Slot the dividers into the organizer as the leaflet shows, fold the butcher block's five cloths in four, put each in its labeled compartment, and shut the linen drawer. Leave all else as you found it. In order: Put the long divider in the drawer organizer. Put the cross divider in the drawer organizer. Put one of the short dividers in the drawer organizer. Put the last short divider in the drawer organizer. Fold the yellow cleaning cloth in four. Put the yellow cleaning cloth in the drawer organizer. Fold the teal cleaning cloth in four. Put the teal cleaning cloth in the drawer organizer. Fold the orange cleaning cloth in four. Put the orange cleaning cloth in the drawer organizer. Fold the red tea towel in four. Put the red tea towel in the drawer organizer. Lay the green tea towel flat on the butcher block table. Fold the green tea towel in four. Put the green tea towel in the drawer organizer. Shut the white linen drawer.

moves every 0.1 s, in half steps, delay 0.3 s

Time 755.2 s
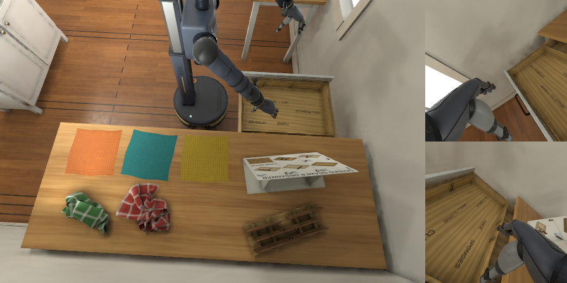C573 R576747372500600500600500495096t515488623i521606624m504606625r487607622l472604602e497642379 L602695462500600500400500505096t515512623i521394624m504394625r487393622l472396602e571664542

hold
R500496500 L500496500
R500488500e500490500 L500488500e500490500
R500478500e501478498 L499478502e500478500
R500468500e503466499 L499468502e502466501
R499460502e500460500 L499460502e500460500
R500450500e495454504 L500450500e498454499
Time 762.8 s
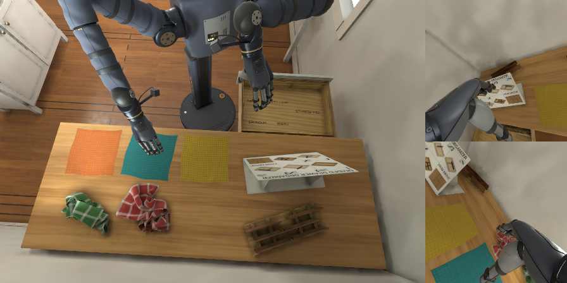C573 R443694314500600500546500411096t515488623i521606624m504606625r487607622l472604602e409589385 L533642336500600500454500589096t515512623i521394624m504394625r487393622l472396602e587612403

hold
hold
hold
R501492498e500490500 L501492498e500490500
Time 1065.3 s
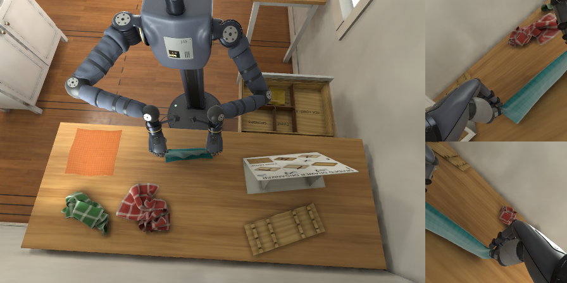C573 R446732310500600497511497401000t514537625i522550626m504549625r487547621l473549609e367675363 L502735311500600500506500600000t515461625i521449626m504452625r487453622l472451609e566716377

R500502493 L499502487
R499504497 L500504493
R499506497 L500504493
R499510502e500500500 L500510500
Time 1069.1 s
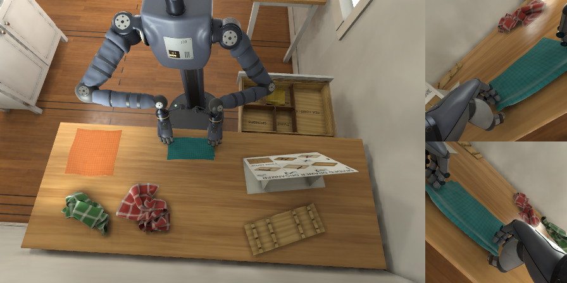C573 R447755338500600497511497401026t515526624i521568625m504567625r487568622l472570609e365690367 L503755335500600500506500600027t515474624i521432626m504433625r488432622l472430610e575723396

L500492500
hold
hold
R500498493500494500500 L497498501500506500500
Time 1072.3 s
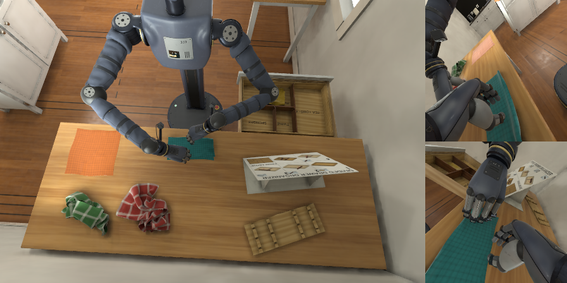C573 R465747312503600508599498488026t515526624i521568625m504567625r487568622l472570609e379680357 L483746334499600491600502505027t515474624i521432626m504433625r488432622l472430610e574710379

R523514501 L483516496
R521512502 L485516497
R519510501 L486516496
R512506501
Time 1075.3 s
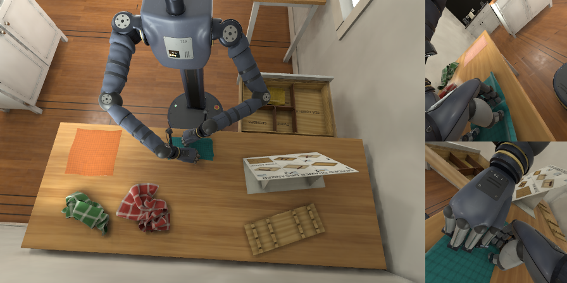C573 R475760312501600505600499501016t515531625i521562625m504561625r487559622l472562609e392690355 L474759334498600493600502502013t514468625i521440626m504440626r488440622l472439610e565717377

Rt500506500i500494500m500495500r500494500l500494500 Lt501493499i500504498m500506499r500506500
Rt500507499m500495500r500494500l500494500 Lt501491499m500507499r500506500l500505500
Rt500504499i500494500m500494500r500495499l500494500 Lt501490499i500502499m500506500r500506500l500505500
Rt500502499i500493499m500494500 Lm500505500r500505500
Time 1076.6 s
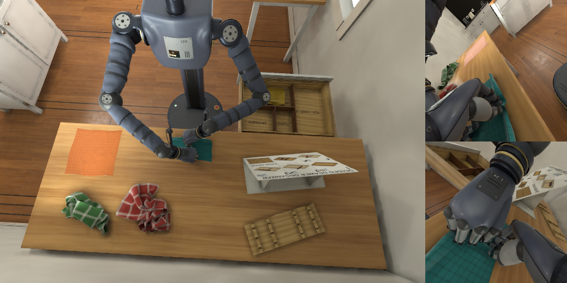C573 R475759312502600505600498501000t517537625i522552626m504551625r487547621l472549610e392690355 L474759334498600493600502501000t514460625i521447626m504449626r487453622l472451609e565717377

hold
R498496499t499516494i499491496m500496498 L500494500t502482494i499509497m501506497
R497484501t500517494m500495498 L500484500m501507497
R498474499 L500474500t502482493i499510496
R498470499 L502470501
R500470500 L501470503
R500472500 L499472502
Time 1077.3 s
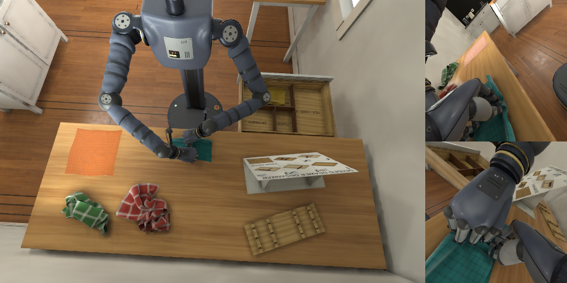C573 R475758312501600505600499501000t517537625i522552626m504551626r487547621l472549610e392689355 L474758334499600493600502501000t514459625i521447626m504449627r487453622l472451609e566716377

R500472500 L500472500
R500474500 L500474500e506484492
R500484500 L500484500
hold
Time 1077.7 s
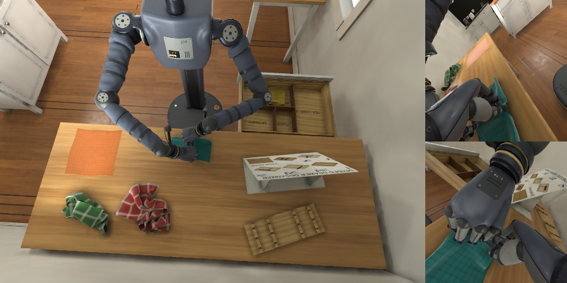C573 R475752312501600505600498501000t517537625i522552626m504551626r487547621l472549610e390686354 L474752334499600493600501501000t514460625i520447626m504450627r487453622l472451609e566714375

hold
hold
hold
hold
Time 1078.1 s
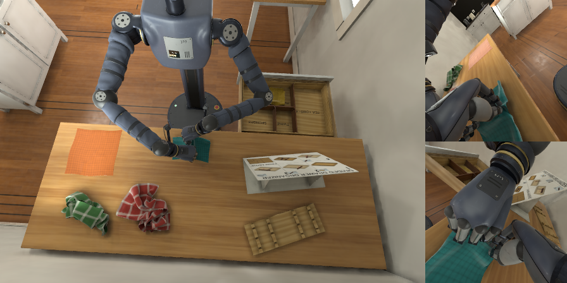C573 R475748312501600505600498501000t517537625i522552626m504551626r487547621l472549610e390684354 L474748334499600493600501501000t514460625i520447626m504450627r487453622l472451609e567712374

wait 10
R500486500 L502486501
R502472501 L503472502
R505460503e495474497 L505460503
R507456504e495468497 L507454504
R511448502500502500500e498464496 L512448503500502500500
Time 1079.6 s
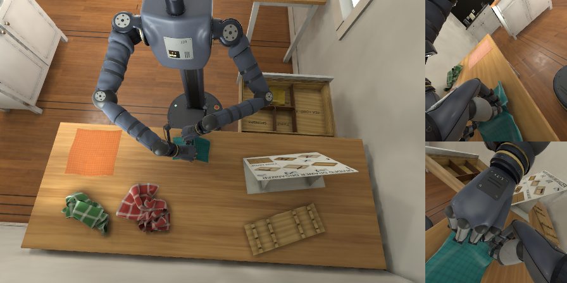C573 R475747312501600505600498501000t517537625i522552626m504551626r487547621l472549610e390683354 L474746334499600493600501501000t514460625i520447626m504450627r487453622l472451609e567712374

R514446504 L517448507500504500500
R517446507500504500500 L520448506500504500500
R517450507500506500500 L522450507500506500500
R517458504500506500500 L521456505500506500500
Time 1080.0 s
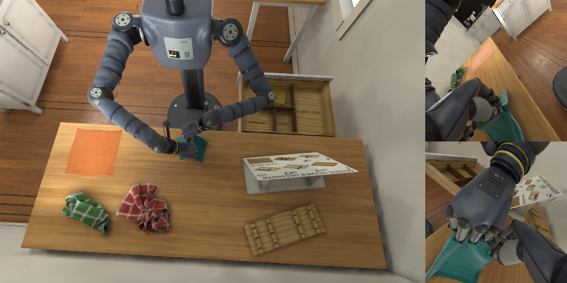C573 R477737313502600505600498500000t517537625i522552626m504551626r487547621l472549610e389677353 L476736335499600493600502500000t514460625i520447626m504450627r487453622l472451609e568708372

R517466504500504500500 L519464503500504500500
R514472504500504500500 L515472503502504501500
R509478504 L512480503
R506488502 L508490503
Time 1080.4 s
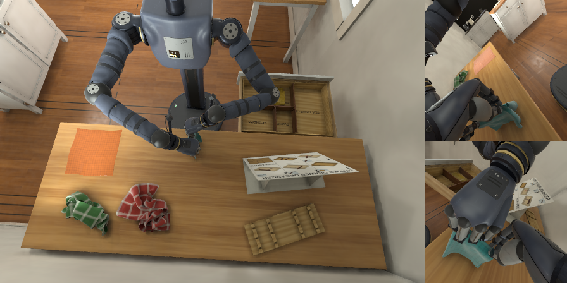C573 R480727314502600505600498497000t517537625i522552626m504551626r487547621l472549610e389671353 L481726336498600492600502497000t514460625i520447626m504450627r487453622l472451609e571703372

hold
hold
hold
hold
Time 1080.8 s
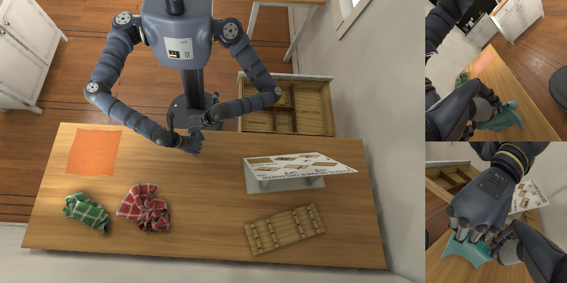C573 R482723315502600505600498495000t517537625i522552626m504551626r487547621l472549610e390669352 L483723337497600493600502495000t514460625i520447626m504450627r487453622l472451609e573701372

hold
B501500503
B502500510
B503500518
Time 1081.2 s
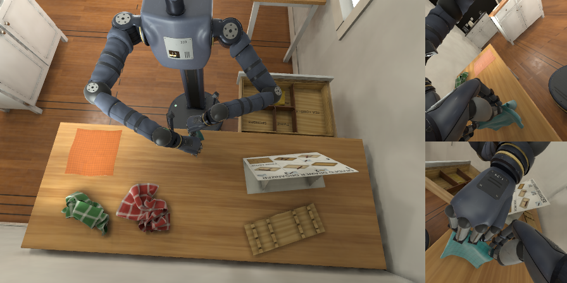C573 R482723314502600505600498495000t517537625i522552626m504551626r487547621l472549610e390669352 L483723336498600493600502495000t514460625i520447626m504450627r487453622l472451609e573701372

B504500525
B505500531
R502498501 B506500537
R502498501 L502498501 B507500544
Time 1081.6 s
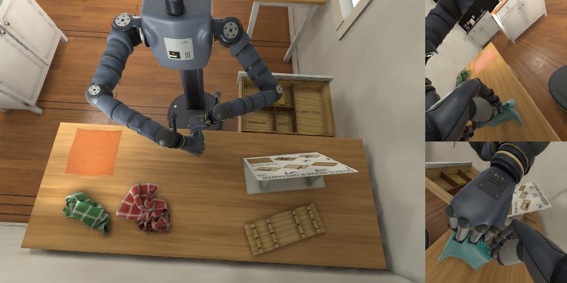C573 R487723314502600505600498499000t517537625i522552626m504551626r487547621l472549610e393669350 L487723336498600493600502499000t514460625i520447626m504450627r487453622l472451609e575701374

B508500550
Rt499517494 B510501555
B511501560
L502502501 B511501565
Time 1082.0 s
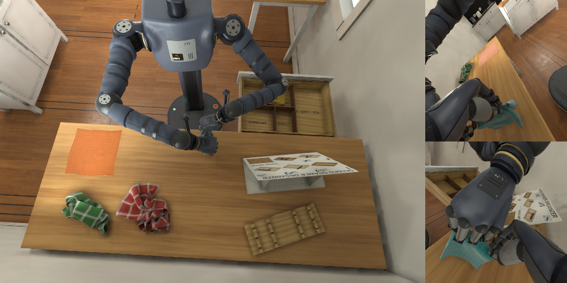C573 R502723315501600505599498511000t517537625i522552626m504551626r487547621l472549610e404669340 L500723337499600493599502510000t514460625i520447626m504450627r487453622l472451609e582701383

R502500501 B511501570
B513501574
L501498503 B514501577
B514501580
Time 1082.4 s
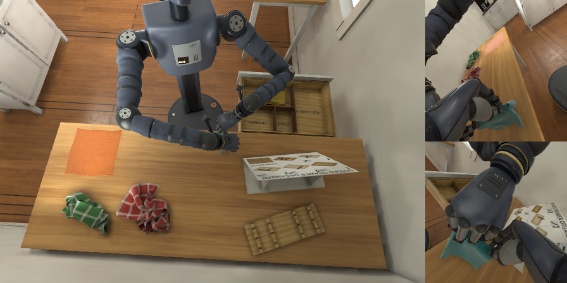C573 R530723320500600505595498531000t517537625i522552626m504551626r487547621l472549610e431669323 L523723341500600493595502531000t514460625i520447626m504450627r487453622l472451609e595701406

B514501582
B514501584
B514501585
B514501586
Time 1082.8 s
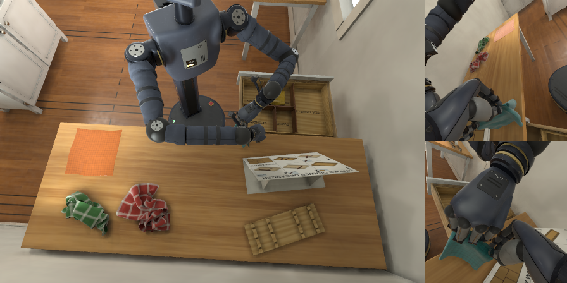C573 R559723333499600505585498553000t517538625i522552626m504551626r487547621l472549610e462669312 L547723351502600493585502553000t514460625i520447626m504450627r487453622l472451609e601701432

B515501586
R500500500 B515502586
B514502585
B514501582
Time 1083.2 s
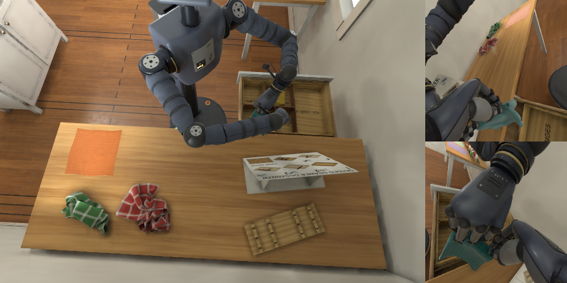C573 R582723351498600505571498570000t517538625i522552626m504551626r487547621l472549610e488669309 L567723366503600494571502570000t514459625i520447626m504450627r487453622l472451609e602701453

B514501578
B513501577
B512501574
B512501570
